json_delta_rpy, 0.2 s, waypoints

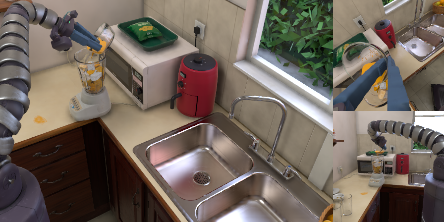R 799 -63 1327, 33 -72 -61, -94 -32 -12, 6. Camera -550 -627 2133, 76 13 -63, 20 -98 4

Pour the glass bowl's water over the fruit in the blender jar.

{"arm": {"position": {"x": 0.4, "y": 3.0, "z": 2.6}, "rotation": {"roll": -3.8, "pitch": -1.0, "yaw": 0.0}, "grip": 0.00}}
